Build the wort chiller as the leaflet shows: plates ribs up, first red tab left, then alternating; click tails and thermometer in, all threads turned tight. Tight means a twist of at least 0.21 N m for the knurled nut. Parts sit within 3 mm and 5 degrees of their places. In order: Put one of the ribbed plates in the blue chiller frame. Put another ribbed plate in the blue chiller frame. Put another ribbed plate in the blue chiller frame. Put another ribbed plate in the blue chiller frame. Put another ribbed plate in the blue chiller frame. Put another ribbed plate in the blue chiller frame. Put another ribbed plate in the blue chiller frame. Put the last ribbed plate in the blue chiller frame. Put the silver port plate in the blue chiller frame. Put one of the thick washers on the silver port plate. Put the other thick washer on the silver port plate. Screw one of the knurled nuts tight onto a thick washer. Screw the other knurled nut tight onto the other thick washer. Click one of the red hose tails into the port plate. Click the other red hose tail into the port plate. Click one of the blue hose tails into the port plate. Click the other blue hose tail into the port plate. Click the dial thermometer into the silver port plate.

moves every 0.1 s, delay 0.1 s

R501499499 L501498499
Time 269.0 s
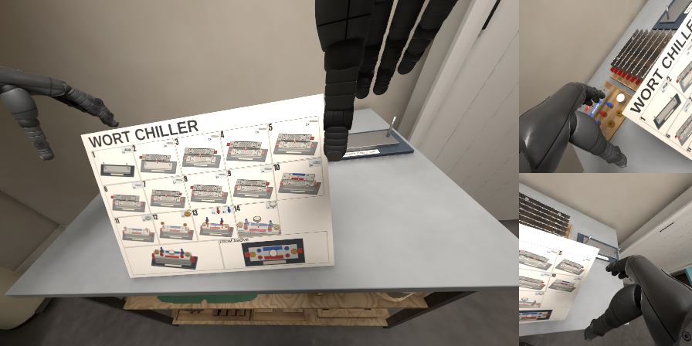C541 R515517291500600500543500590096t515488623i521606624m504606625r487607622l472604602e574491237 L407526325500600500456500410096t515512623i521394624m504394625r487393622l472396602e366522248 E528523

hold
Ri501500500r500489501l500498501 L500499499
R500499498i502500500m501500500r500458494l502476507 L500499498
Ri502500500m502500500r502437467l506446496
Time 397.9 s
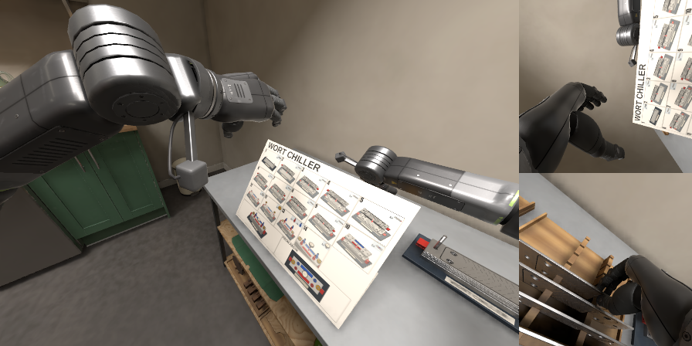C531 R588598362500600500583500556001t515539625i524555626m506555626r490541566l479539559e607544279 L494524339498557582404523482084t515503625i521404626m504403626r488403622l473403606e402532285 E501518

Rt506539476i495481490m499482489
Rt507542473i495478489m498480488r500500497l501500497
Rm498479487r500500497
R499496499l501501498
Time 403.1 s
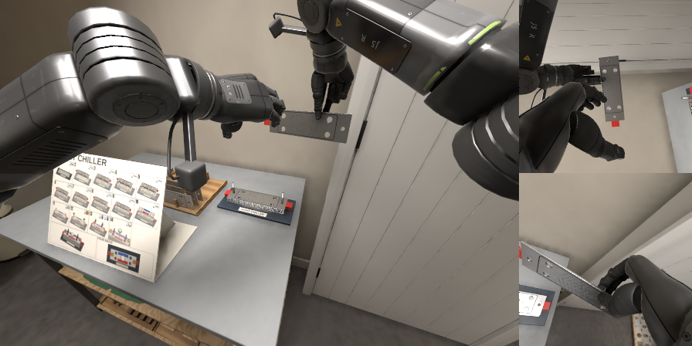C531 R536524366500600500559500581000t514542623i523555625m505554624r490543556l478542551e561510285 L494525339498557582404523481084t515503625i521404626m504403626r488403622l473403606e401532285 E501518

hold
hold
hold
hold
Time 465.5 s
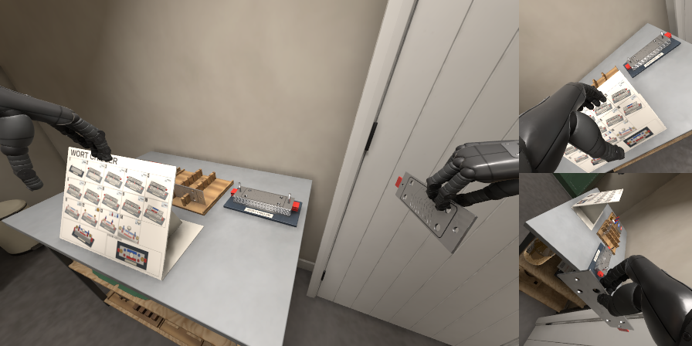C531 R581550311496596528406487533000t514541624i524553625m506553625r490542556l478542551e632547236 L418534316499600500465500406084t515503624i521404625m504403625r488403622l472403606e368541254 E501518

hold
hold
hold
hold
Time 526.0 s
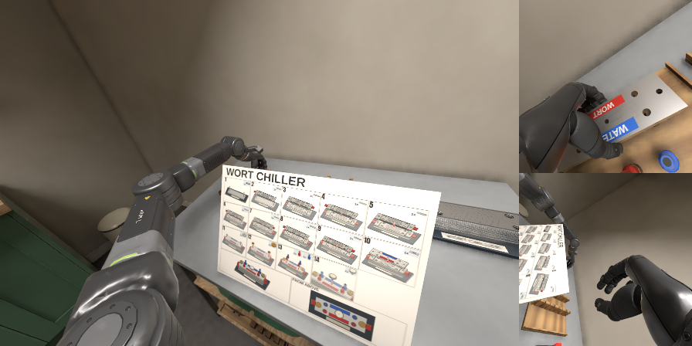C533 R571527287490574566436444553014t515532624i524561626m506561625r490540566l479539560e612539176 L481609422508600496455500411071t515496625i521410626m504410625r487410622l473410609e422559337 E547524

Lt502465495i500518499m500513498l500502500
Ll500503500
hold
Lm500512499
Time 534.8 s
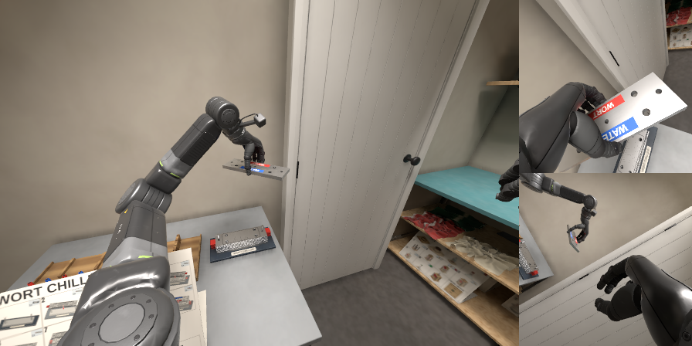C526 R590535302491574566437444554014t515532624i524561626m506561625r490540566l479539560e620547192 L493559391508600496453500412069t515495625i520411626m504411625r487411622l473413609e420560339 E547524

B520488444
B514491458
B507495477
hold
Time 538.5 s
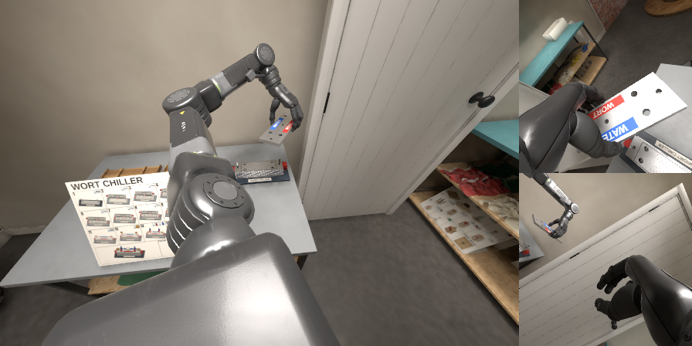C545 R610528270514574565459444572014t515532624i524561626m506561625r490540566l479539560e600539154 L515585397495600493417500555069t515495625i520411626m504411625r487411622l473413609e450549359 E567544

L471524505500533501500
L482514502500521501500t502465495i500518499
L490506500500513501500
L491505501500511501500
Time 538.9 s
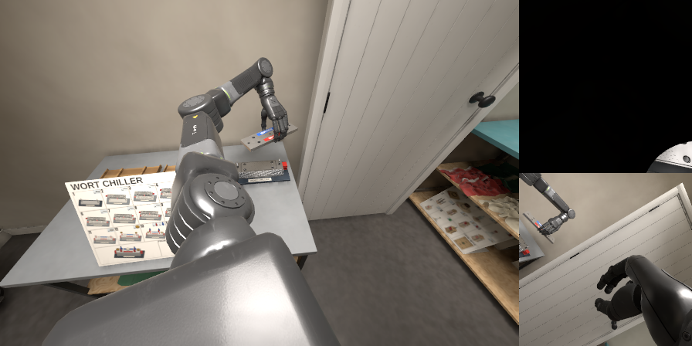C545 R610528270514574565459444572014t515532624i524561626m506561625r490540566l479539560e600539154 L504594400493600496446500584069t515495625i520411626m504411625r487411622l473413609e456554361 E567544

L491506501500510501500e505498502
L491506501500510501500e503493501
L490505501501510500500e502491502
L490506501500511500500e504494502
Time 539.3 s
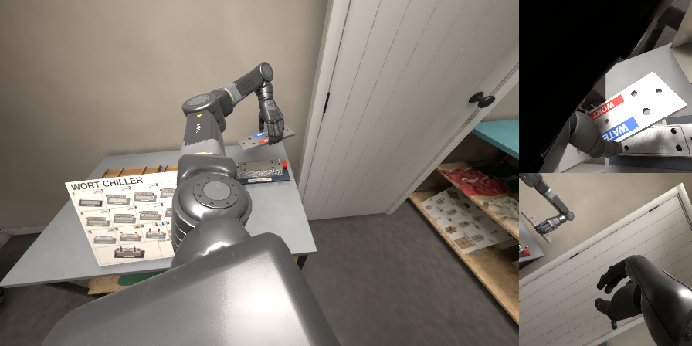C545 R610528270514574565460444572014t515532624i524561626m506561625r490540566l479539560e600539154 L501598401492600497458500591069t515495625i520411626m504411625r487411622l473413609e459554362 E567544

L488510502500513501500e505495502
L482521504500519501500e508496503
L478531505500525500500e510500502
L482539504500519500500t500466495e510504502
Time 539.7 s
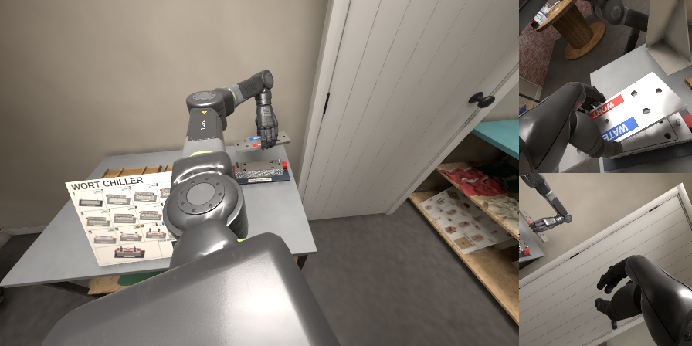C545 R610528270514574565460444572014t515532624i524561626m506561625r490540566l479539560e600540154 L495605403491600499479499598069t515495625i520411626m504411625r487411622l473413609e461552363 E567544

L492543501500509500500
L498537499
L500527498
L500513498
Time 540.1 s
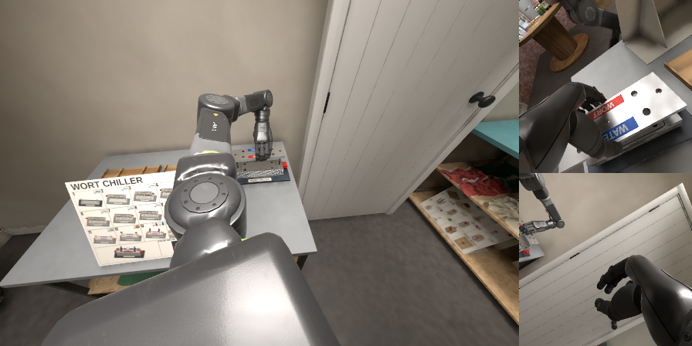C545 R610528270514574565459444572014t515532624i524561626m506561625r490540566l479539560e600539154 L492622404491600499492500600069t515495625i520411626m504411625r487411622l473413609e465555363 E567544

L500503498501500500500
hold
hold
hold
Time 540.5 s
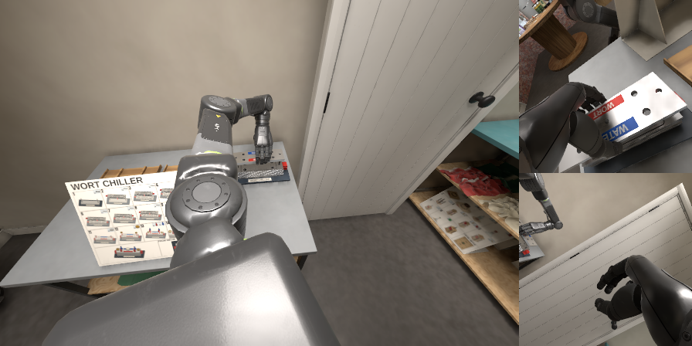C545 R610528270514574565459444572014t515532624i524561626m506561625r490540566l479539560e600539154 L492625404491600500492499600069t515495625i520411626m504411625r487411622l473413609e466556364 E567544

L499501499500501500500
L499506498
L500507498500501500500
L500504498
L500502499
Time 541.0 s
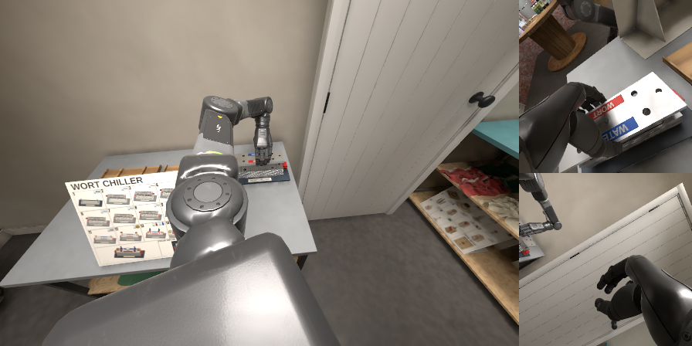C545 R610528270514574565460444572014t515532624i524561626m506561625r490540566l479539560e600539154 L491628403491600500493499600069t515495625i520411626m504411625r487411622l473413609e467557364 E567544

L499502499t499465495
hold
hold
hold
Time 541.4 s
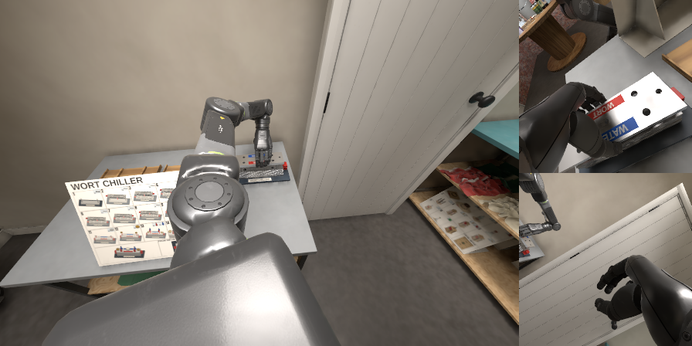C545 R610528270514574565459444572014t515532624i524561626m506561625r490540566l479539560e600539154 L491630404491600500493499600069t515495625i520411626m504411625r487411622l473413609e468558364 E567544

L500501498
L500506498
L500510498
L500511499
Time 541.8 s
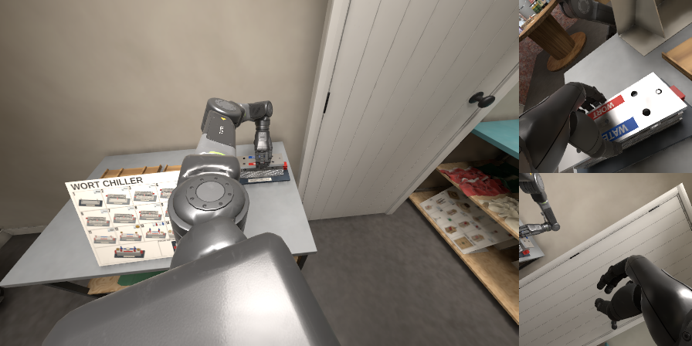C545 R610528270514574565459444572014t515532624i524561626m506561625r490540566l479539560e600539154 L491632404491600500493499600069t514495625i520411626m504411625r487411622l473413609e468558364 E567544

L499510499
L499508499
L500504498
hold
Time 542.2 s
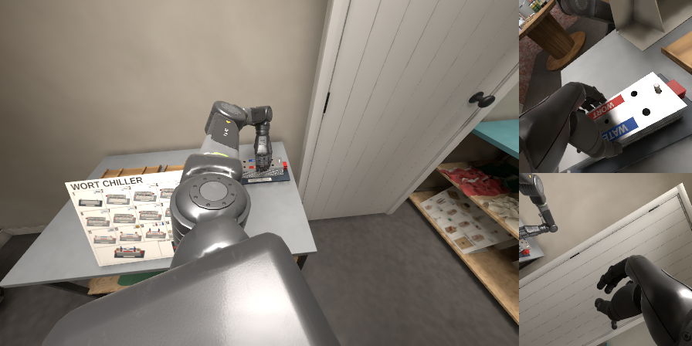C545 R610528270514574565459444572014t515532624i524561626m506561625r490540566l479539560e600539154 L491637404491600500493499600069t515495625i520411625m504411625r487411622l473413609e471561364 E567544

hold
hold
L499498499t500482499i500509500m501506499r500502500
Lt500501500i500501500m500501500r500501500
Li500499500m500499500r500499500l500499500
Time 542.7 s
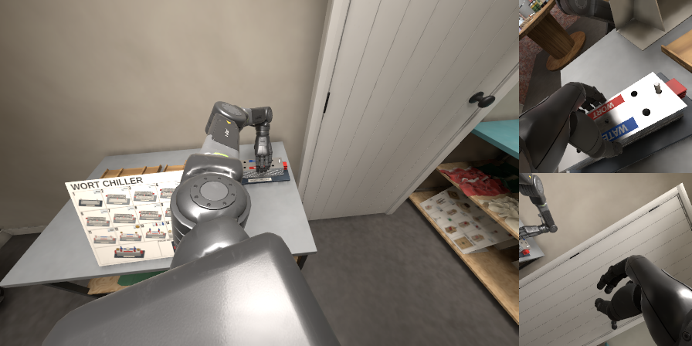C545 R610528270514574565459444572014t515532624i524561626m506561625r490540566l479539560e600539154 L491637403491600500493499600070t515496625i520411625m504411625r487410622l473413609e471561364 E567544

Lt500501500i500498500m500498500r500498500l500498500
Lt500501500i500498500m500498500r500497500l500498500
Lt500502500i500497500m500497500r500497500l500497500
Lt500507500i500493500m500493500r500493500l500491497
Lt500506500l500491496
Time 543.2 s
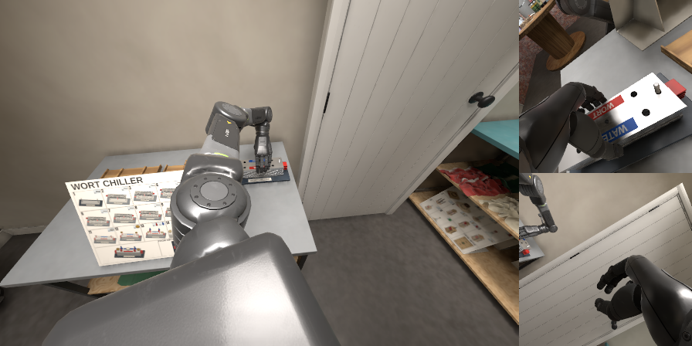C545 R610528270514574565459444572014t515532624i524561626m506561625r490540566l479539560e600539154 L491637404491600500493499600077t515500625i520407625m504407625r487407622l473409609e471561364 E567544

hold
hold
Li501500500l499497499
hold
L500493499
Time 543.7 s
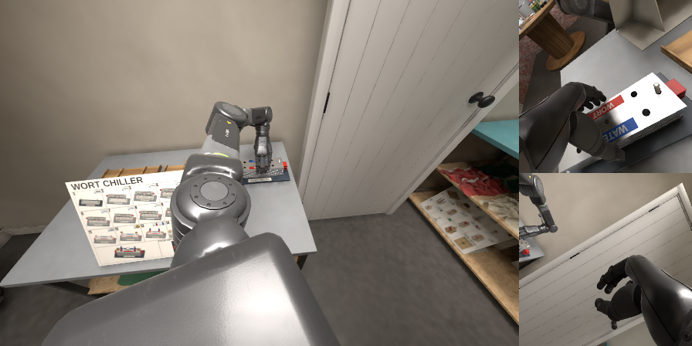C545 R610528270514574565459444572014t515532624i524561626m506561625r490540566l479539560e600539154 L491637404491600500494499600088t514505625i521402625m504402625r487402622l473404607e471561364 E567544

L500483499
L500475499
L500473498
L500478498
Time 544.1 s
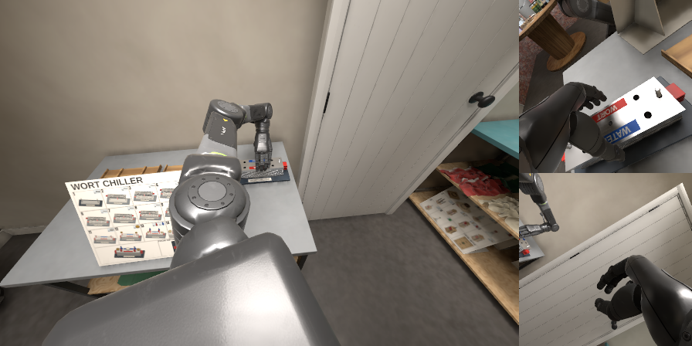C545 R610528270514574565459444572014t515532624i524561626m506561625r490540566l479539560e600539154 L491632404491600500494499600088t514505625i521402625m504402625r487402622l472401605e469559364 E567544

L500488499
hold
L500499499
hold
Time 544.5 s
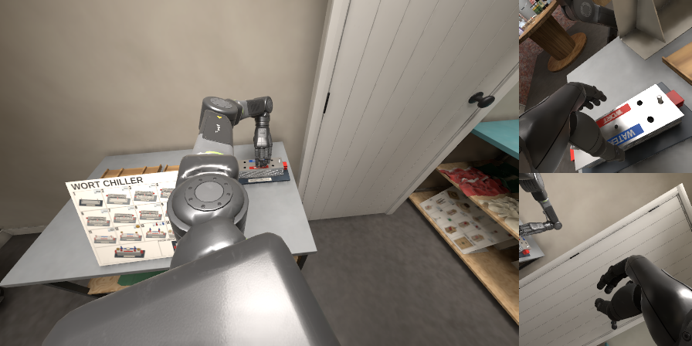C545 R610528270514574565459444572014t515532624i524561626m506561625r490540566l479539560e600539154 L491627404491600500494499600088t514505625i521402625m504402625r487402622l472401605e467557364 E567544

hold
Lt501501500i499499500m500506500r500501500
Lt501503500i497496500m500525493r500518498l501508503
Lt500505499i495494499m501547473r501547482l503534503
Lt500506498i495495498m502544457r503554457l507556482
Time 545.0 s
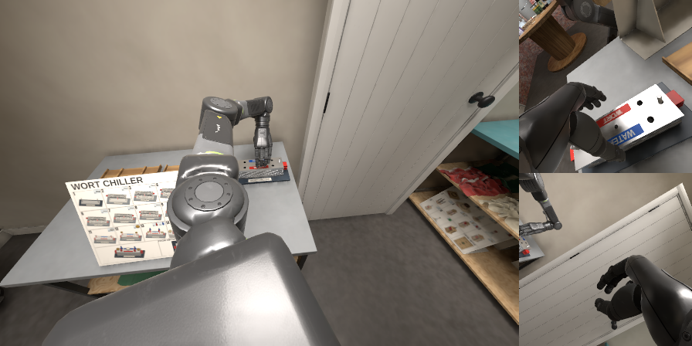C545 R610528270514574565459444572014t515532624i524561626m506561625r490540566l479539560e600539154 L491627404491600500494499600086t515507624i520400625m504412624r487407622l473403606e467557364 E567544

Lt500504499m502526462r502534452l506547458
Lr502511468l504522457
Lm500502493r501501489l500502476
Lm500500495r501500498l500500492
